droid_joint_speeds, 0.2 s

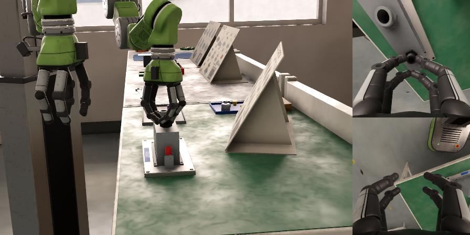R joints 49 -37 96 51 123 144 -23, 316 -471 207, 0 1 -100, -11 99 1, 52, tips 18 -34 147, 18 34 146, -18 34 147, -18 -33 146. L joints -48 3 44 60 51 -131 -87, 383 -165 123, -1 -7 -100, 100 -7 0, 13, tips 18 14 146, 18 -16 146, -18 -6 143, -18 5 143. Torso joints 789. Base. Camera 844 -1200 412, -37 90 -24, 93 37 -3

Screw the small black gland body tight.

[0.00, 0.00, 0.00, 0.00, 0.00, 0.00, 0.00, 0.59, 0.000, 0.000, 0.000, 0.000, 0.000, 0.000, 0.000, 0.000, 0.000, 0.000, 0.000, 0.000, 0.00, 0.05, -0.14, 0.13, 0.28, -0.30, -1.77, 1.00, 0.000, 0.000, 0.000, 0.000, 0.000, 0.000, 0.000, 0.000, 0.000, 0.000, 0.000, 0.000, 0.000, 0.000, 0.000, 0.00]
